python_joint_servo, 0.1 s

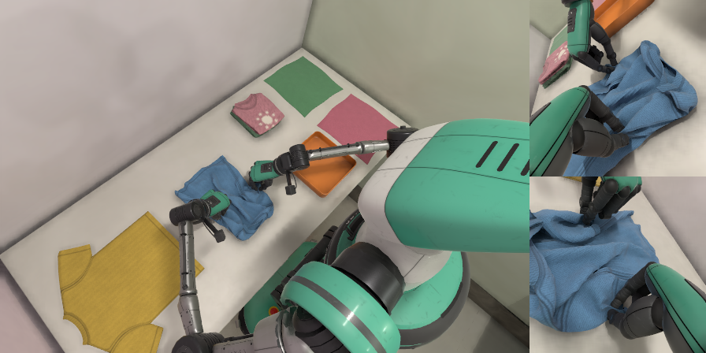R joints 31 41 -58 112 32 -54 22, 411 -42 14, -2 4 -100, 77 64 0, 0, tips 15 39 123, 16 55 124, 7 45 63, -10 42 56, -22 42 51. L joints 32 44 -45 99 80 -65 -54, 424 122 30, 0 -1 -100, -9 100 -1, 0, tips 15 -38 126, 16 -52 126, 6 -45 62, -10 -43 56, -22 -42 51. Torso joints 276. Base. Camera 140 344 992, 26 -39 -88, -71 -69 10
right.servo_j([0.534, 0.713, -1.015, 1.959, 0.557, -0.945, 0.381])
right.gripper.move(0.000)
right.move_thumb(0.015, 0.039, 0.123)
right.move_index(0.016, 0.055, 0.124)
right.move_middle(0.007, 0.045, 0.063)
right.move_ring(-0.010, 0.042, 0.056)
right.move_little(-0.022, 0.042, 0.051)
left.servo_j([0.564, 0.775, -0.780, 1.731, 1.389, -1.139, -0.950])
left.gripper.move(0.000)
left.move_thumb(0.015, -0.038, 0.126)
left.move_index(0.016, -0.052, 0.126)
left.move_middle(0.006, -0.045, 0.062)
left.move_ring(-0.010, -0.043, 0.056)
left.move_little(-0.022, -0.042, 0.051)
torso.move(0.276)
base.move(0.000, 0.000, 0.000)

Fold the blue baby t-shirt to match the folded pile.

right.servo_j([0.533, 0.711, -1.018, 1.953, 0.554, -0.944, 0.380])
right.move_thumb(0.017, 0.055, 0.117)
right.move_index(0.019, 0.040, 0.118)
right.move_middle(0.007, 0.044, 0.063)
right.move_ring(-0.011, 0.043, 0.056)
left.servo_j([0.564, 0.775, -0.780, 1.729, 1.390, -1.139, -0.951])
left.move_thumb(0.018, -0.063, 0.116)
left.move_index(0.021, -0.030, 0.116)
left.move_ring(-0.010, -0.043, 0.055)
left.move_little(-0.021, -0.042, 0.051)
